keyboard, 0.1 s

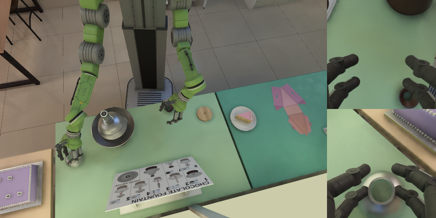R -456 959 142, -32 71 -63, -89 0 45, 28, tips 19 -22 146, 18 22 147, -18 26 148, -18 -27 148. L 44 891 357, -44 86 -24, -49 0 87, 64, tips 19 40 147, 18 -40 146, -18 -40 147, -18 40 146. Base. Camera 1820, 2 92 40, 100 -3 0

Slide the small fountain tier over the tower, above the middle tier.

R> d5 r14 w6 e1 x1 thumb 0 1 1 index 0 -1 1 middle 0 -1 0 ring 0 2 -1
